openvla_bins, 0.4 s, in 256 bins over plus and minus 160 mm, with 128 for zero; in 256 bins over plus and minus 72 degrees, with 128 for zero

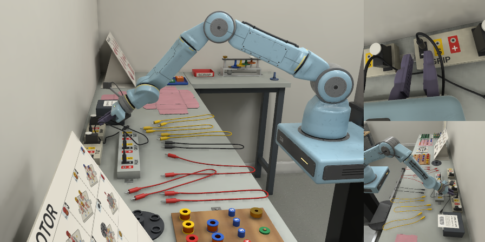R -281 -4 1310, -84 54 7, -13 -33 94, 18. Base. Camera 511, 2 -94 -33

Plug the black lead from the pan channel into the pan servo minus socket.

145 93 122 105 161 126 63 128 128 128
